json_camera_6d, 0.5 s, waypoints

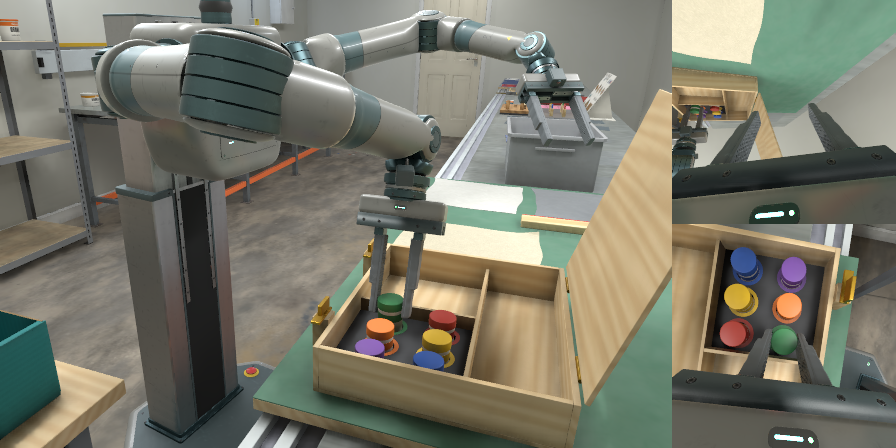R 83 126 773, -13 99 2, -94 -13 31, 39. L 482 -179 1050, 7 87 -50, 100 -3 9, 80. Base. Camera 447, 1 -94 -35
{"right": {"position": [0.083, 0.126, 0.773], "rotation": [-0.313, -0.023, -0.949, -0.941, -0.126, 0.313], "gripper": 0.039}, "left": {"position": [0.482, -0.179, 1.050], "rotation": [-0.063, 0.500, 0.864, 0.996, -0.027, 0.088], "gripper": 0.080}, "base": [0.000, 0.000, 0.000]}

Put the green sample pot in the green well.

{"right": {"position": [0.083, 0.138, 0.777], "rotation": [-0.313, -0.024, -0.949, -0.941, -0.126, 0.313], "gripper": 0.035}, "left": {"position": [0.482, -0.179, 1.050], "rotation": [-0.063, 0.500, 0.864, 0.996, -0.027, 0.088], "gripper": 0.080}, "base": [0.000, 0.000, 0.000]}
